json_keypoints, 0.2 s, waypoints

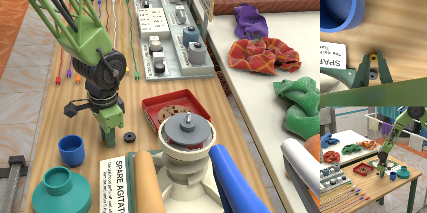R 779 105 0, 0 0 -100, 13 99 0, 20. Camera 480 -495 665, 47 61 -64, 79 -61 1
{"arm": {"points": [778.6, 105.3, 120.4, 776.0, 85.5, 0.5, 781.3, 124.9, 0.4]}}

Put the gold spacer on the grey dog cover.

{"arm": {"points": [779.2, 104.2, 136.4, 776.7, 85.9, 16.4, 781.7, 122.6, 16.5]}}
